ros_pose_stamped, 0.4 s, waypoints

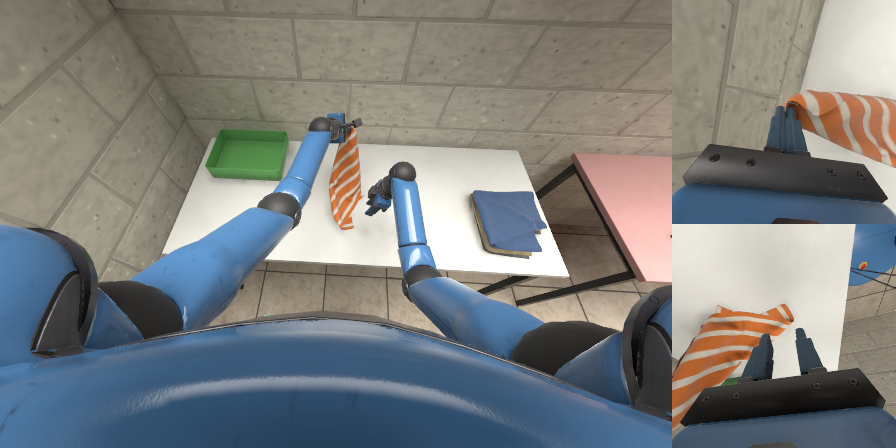R 572 -83 191, 5 30 -95, -100 8 -3, 34. L 845 33 322, 77 -30 -57, -62 -9 -78, 2. Base. Head 5 62. Camera 95 5 943, 47 4 -88, 9 -100 0
right_pose: {position: {x: 0.5722, y: -0.0826, z: 0.1907}, orientation: {x: -0.673, y: 0.724, z: 0.094, w: 0.123}}
right_gripper: {position: 0.0336}
left_pose: {position: {x: 0.8446, y: 0.0330, z: 0.3217}, orientation: {x: -0.607, y: 0.645, z: -0.419, w: 0.200}}
left_gripper: {position: 0.0022}
base: {forward: 0.0000, left: 0.0000, turn_left: 0.000}
head: {pan: 0.086, tilt: 1.082}

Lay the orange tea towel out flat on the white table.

right_pose: {position: {x: 0.6012, y: -0.0152, z: 0.1788}, orientation: {x: -0.770, y: 0.638, z: 0.000, w: -0.002}}
left_pose: {position: {x: 0.8448, y: 0.0340, z: 0.3182}, orientation: {x: -0.608, y: 0.644, z: -0.419, w: 0.200}}
left_gripper: {position: 0.0028}
base: {forward: 0.0000, left: 0.0001, turn_left: 0.000}
